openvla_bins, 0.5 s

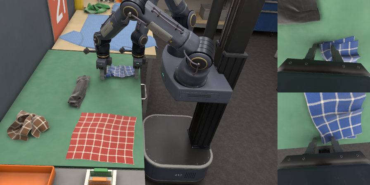R -15 -104 1256, -8 78 62, -2 -62 78, 44. L -197 -96 1223, -7 78 62, 12 -61 78, 44. Base. Camera 1443, 7 -79 -61

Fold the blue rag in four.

128 125 129 130 130 129 101 128 126 126 129 129 130 103 128 128 128
